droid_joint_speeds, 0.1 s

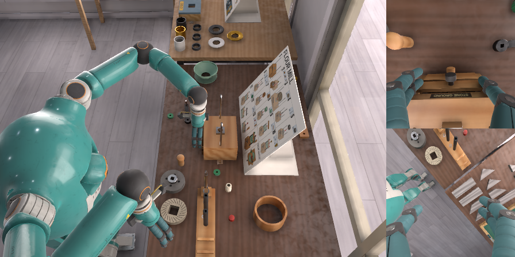R joints 151 87 -101 115 125 -95 92, 387 -245 348, 1 1 -100, 81 -59 0, 107, tips 0 -63 145, 12 62 147, -12 62 146. L joints 88 73 -71 100 -90 81 131, 506 279 74, 0 -1 -100, 10 99 -1, 106, tips 0 62 146, 12 -60 147, -12 -61 147. Torso joints 430. Base. Camera 545 -593 1221, -4 62 -79, 100 3 -3

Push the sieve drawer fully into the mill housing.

[0.00, 0.00, 0.00, 0.00, 0.00, 0.00, 0.00, 0.15, 0.000, 0.000, 0.000, 0.000, 0.000, 0.000, 0.000, 0.000, 0.000, 0.00, 0.00, 0.00, 0.00, 0.00, 0.00, 0.00, 0.16, 0.000, 0.000, 0.000, 0.000, 0.000, 0.000, 0.000, 0.000, 0.000, 0.000, 0.000, 0.000, 0.00]
